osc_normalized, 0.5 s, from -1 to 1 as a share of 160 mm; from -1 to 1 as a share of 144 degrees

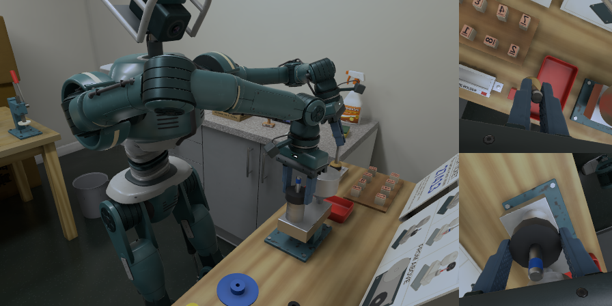R 465 35 158, 0 0 -100, -98 20 0, 55. L 462 299 206, 39 7 -92, 16 -99 -1, 11. Base. Camera 738 -570 573, -56 71 -43, 78 62 1

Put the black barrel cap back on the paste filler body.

[0.002, -0.003, 0.000, 0.001, 0.000, -0.003, -0.18, 0.000, 0.000, 0.000, 0.000, 0.000, 0.000, 0.99, 0.000, 0.000, 0.000]
